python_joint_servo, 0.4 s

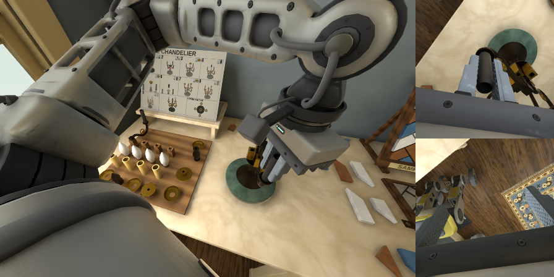R joints 24 116 14 110 129 -115 26, 251 -391 440, 0 0 -100, 0 -100 0, 110. L joints 113 25 -91 120 -67 88 -125, 303 41 281, 0 1 -100, 64 77 0, 19. Torso joints 473. Base. Head 36 44. Camera 106 48 510, 58 43 -69, 59 -80 0
right.servo_j([0.415, 2.016, 0.245, 1.912, 2.250, -2.010, 0.460])
right.gripper.move(0.110)
left.servo_j([1.967, 0.433, -1.581, 2.089, -1.176, 1.536, -2.185])
left.gripper.move(0.019)
torso.move(0.473)
base.move(0.000, 0.000, 0.000)
head.move(0.636, 0.762)

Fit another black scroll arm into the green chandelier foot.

left.servo_j([1.952, 0.430, -1.589, 2.089, -1.201, 1.522, -2.188])
left.gripper.move(0.000)
